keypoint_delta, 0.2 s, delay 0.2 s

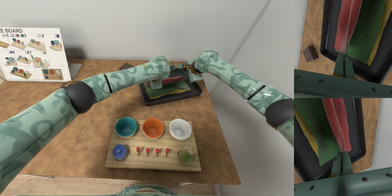R 219 462 524, -12 85 52, -20 -53 82, 2. L 23 461 474, -11 85 52, 19 53 -83, 2. Base. Head 0 52. Camera 544, 0 78 62, 100 0 0

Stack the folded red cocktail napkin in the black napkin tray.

R505522478502506490500502498 L506523477500504491498501499 B500500500
